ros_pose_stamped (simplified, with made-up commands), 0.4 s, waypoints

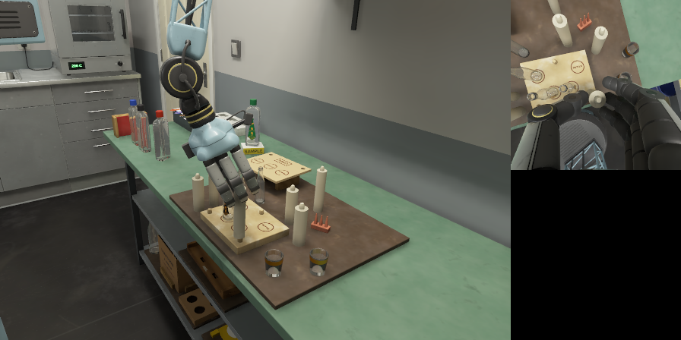R 402 -391 176, 25 -34 -91, -63 -77 12, 24, tips 0 -24 176, 30 19 177, 0 23 179, -30 18 177. Base. Camera -187 -835 550, 76 51 -40, 57 -82 2
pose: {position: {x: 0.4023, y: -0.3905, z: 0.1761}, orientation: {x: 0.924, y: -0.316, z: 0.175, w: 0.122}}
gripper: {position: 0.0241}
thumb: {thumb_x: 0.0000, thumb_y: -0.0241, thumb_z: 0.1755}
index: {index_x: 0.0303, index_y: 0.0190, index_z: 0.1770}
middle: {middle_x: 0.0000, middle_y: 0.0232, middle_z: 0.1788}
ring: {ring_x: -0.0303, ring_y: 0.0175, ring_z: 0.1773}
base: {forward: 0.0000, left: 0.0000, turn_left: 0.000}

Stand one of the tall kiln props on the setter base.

pose: {position: {x: 0.4027, y: -0.3914, z: 0.1672}, orientation: {x: 0.924, y: -0.316, z: 0.175, w: 0.122}}
gripper: {position: 0.0092}
thumb: {thumb_x: 0.0000, thumb_y: -0.0205, thumb_z: 0.1745}
index: {index_x: 0.0303, index_y: 0.0189, index_z: 0.1771}
middle: {middle_x: 0.0000, middle_y: 0.0170, middle_z: 0.1771}
ring: {ring_x: -0.0303, ring_y: 0.0183, ring_z: 0.1773}
base: {forward: -0.0003, left: 0.0000, turn_left: 0.000}
